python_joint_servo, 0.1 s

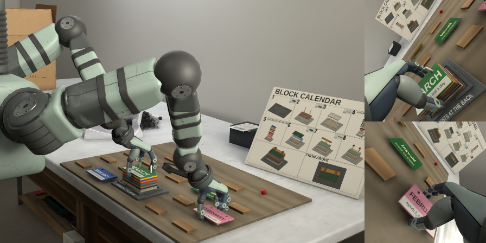R joints 128 42 21 117 22 26 -32, 504 -271 22, 2 1 -100, 100 0 2, 54, tips 13 6 105, 20 73 105, 6 73 105, -8 35 50. L joints 125 -7 53 114 57 16 25, 456 -9 67, 1 2 -100, -100 1 -1, 66, tips 13 0 104, 20 -79 105, 5 -79 105, -8 -34 53. Torso joints 657. Base. Camera -303 -1130 566, 61 75 -25, 78 -62 4
right.servo_j([2.226, 0.741, 0.359, 2.040, 0.388, 0.448, -0.562])
right.gripper.move(0.054)
right.move_thumb(0.013, 0.006, 0.105)
right.move_index(0.020, 0.073, 0.105)
right.move_middle(0.006, 0.073, 0.105)
right.move_ring(-0.008, 0.035, 0.050)
left.servo_j([2.184, -0.115, 0.921, 1.982, 0.992, 0.283, 0.438])
left.gripper.move(0.066)
left.move_thumb(0.013, 0.000, 0.104)
left.move_index(0.020, -0.079, 0.105)
left.move_middle(0.005, -0.079, 0.105)
left.move_ring(-0.008, -0.034, 0.053)
torso.move(0.657)
base.move(0.000, 0.000, 0.000)

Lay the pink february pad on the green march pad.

right.servo_j([2.294, 0.730, 0.370, 2.078, 0.445, 0.423, -0.513])
right.gripper.move(0.040)
right.move_thumb(0.013, 0.013, 0.104)
right.move_index(0.019, 0.071, 0.105)
right.move_middle(0.006, 0.070, 0.105)
left.servo_j([2.233, -0.072, 0.965, 2.012, 1.018, 0.242, 0.424])
left.gripper.move(0.067)
left.move_thumb(0.013, 0.001, 0.104)
left.move_ring(-0.008, -0.034, 0.055)
